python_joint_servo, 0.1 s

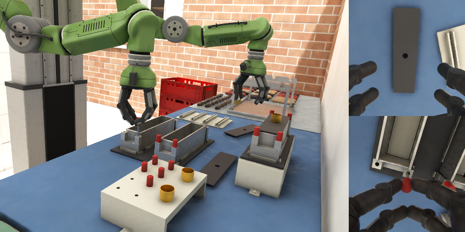R joints -20 -46 83 69 51 -135 52, 373 -88 112, -1 0 -100, 95 32 -1, 7, tips 18 -11 146, 18 12 146, -18 6 144, -18 -5 144. L joints 20 12 65 24 44 -125 7, 562 376 141, 0 0 -100, -96 28 0, 71, tips 19 44 146, 18 -44 147, -18 -43 147, -18 44 146. Torso joints 817. Base. Camera 792 -649 325, -46 85 -27, 87 49 8
right.servo_j([-0.353, -0.804, 1.446, 1.213, 0.890, -2.362, 0.911])
right.gripper.move(0.007)
right.move_thumb(0.018, -0.011, 0.146)
right.move_index(0.018, 0.012, 0.146)
right.move_middle(-0.018, 0.006, 0.144)
right.move_ring(-0.018, -0.005, 0.144)
left.servo_j([0.354, 0.202, 1.132, 0.419, 0.765, -2.184, 0.124])
left.gripper.move(0.071)
left.move_thumb(0.019, 0.044, 0.146)
left.move_index(0.018, -0.044, 0.147)
left.move_middle(-0.018, -0.043, 0.147)
left.move_ring(-0.018, 0.044, 0.146)
torso.move(0.817)
base.move(0.000, 0.000, 0.000)

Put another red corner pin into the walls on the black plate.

right.servo_j([-0.355, -0.781, 1.380, 1.223, 0.842, -2.294, 0.865])
right.gripper.move(0.000)
right.move_thumb(0.018, 0.001, 0.140)
right.move_index(0.018, -0.007, 0.137)
right.move_middle(-0.018, -0.006, 0.138)
right.move_ring(-0.018, 0.006, 0.138)
left.servo_j([0.354, 0.201, 1.133, 0.420, 0.765, -2.185, 0.124])
left.gripper.move(0.072)
left.move_middle(-0.018, -0.044, 0.147)
